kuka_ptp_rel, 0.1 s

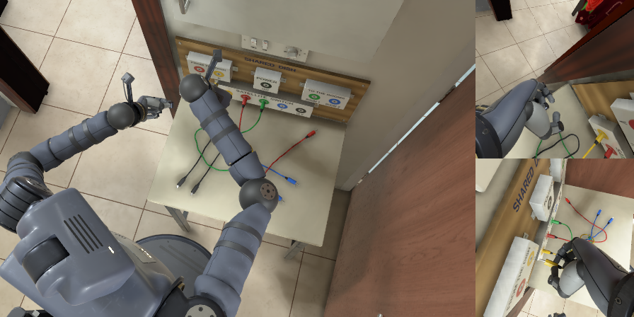R joints 71 -5 -71 68 43 -94 155, 613 123 193, 31 57 -76, 21 -82 -52, 0, tips 18 37 105, 19 57 108, 6 44 63, -10 43 56, -22 42 51. L joints 10 39 -22 118 21 -75 147, 542 239 107, 67 -56 -48, -13 -73 67, 11, tips 17 -29 107, 17 -65 108, 7 -43 74, -10 -40 66, -21 -39 59. Torso joints 701. Base. Camera 150 -266 1368, 26 17 -95, 54 -84 0

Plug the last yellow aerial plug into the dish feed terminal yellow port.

R: PTP_REL {A1 0.70, A2 -0.10, A3 -1.12, A4 -0.80, A5 1.06, A6 0.92, A7 0.26}
R: GRIP(0.6)
L: PTP_REL {A1 -0.09, A2 -0.01, A3 -0.01, A4 -0.13, A5 -0.04, A6 0.19, A7 -0.02}
L: GRIP(10.5)
SET_torso({t1 0.9})
